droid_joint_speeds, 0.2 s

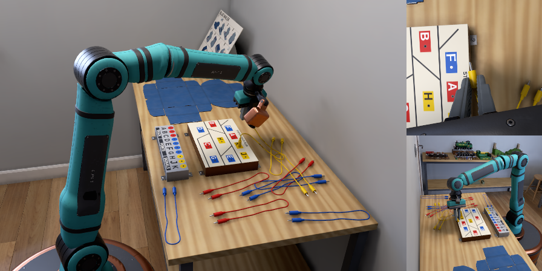R joints -7 9 96 19 72 93, 742 149 908, 2 31 -95, 100 -3 1, 10. Camera 20 -981 1604, 37 78 -51, 90 -43 1

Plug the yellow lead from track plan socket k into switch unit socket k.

[-0.17, -0.40, 0.33, -0.76, 0.10, -0.09, 1.00]
